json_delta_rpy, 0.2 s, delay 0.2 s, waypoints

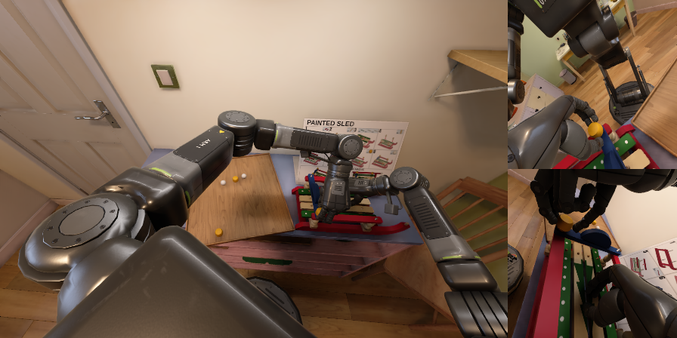R 527 -48 79, 1 1 -100, -1 100 1, 15, tips 15 32 123, 24 62 125, 6 62 125, -10 40 66, -22 39 59. L 396 11 147, 0 0 -100, 91 41 0, 27, tips 15 -25 124, 24 -68 125, 6 -67 126, -10 -43 56, -22 -42 51. Base. Head 34 49. Camera 55 44 658, 54 37 -75, 57 -82 0

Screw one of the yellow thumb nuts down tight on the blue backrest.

{"right": {"position": {"x": -2.4, "y": -5.2, "z": -17.5}, "rotation": {"roll": -0.2, "pitch": 0.6, "yaw": -0.1}, "grip": 0.33, "thumb": {"thumb_x": -2.6, "thumb_y": -16.0, "thumb_z": 3.0}, "index": {"index_x": -0.9, "index_y": 0.3, "index_z": 0.4}, "middle": {"middle_x": 0.0, "middle_y": -0.2, "middle_z": 0.5}, "ring": {"ring_x": -0.1, "ring_y": 0.4, "ring_z": -0.1}, "little": {"little_x": 0.3, "little_y": 0.2, "little_z": -0.6}}, "left": {"position": {"x": 0.9, "y": -0.2, "z": -0.4}, "rotation": {"roll": 0.0, "pitch": 0.1, "yaw": 50.5}, "grip": 0.32, "thumb": {"thumb_x": 0.5, "thumb_y": 1.5, "thumb_z": 0.0}, "index": {"index_x": 0.0, "index_y": -1.2, "index_z": -0.1}, "middle": {"middle_x": 0.0, "middle_y": -3.3, "middle_z": -0.1}, "ring": {"ring_x": 0.0, "ring_y": 1.5, "ring_z": 2.5}, "little": {"little_x": 0.5, "little_y": 1.0, "little_z": 2.0}}, "base": {"forward": 0.1, "left": -0.3, "turn_left": 0.0}, "head": {"pan": -0.1, "tilt": 0.0}}
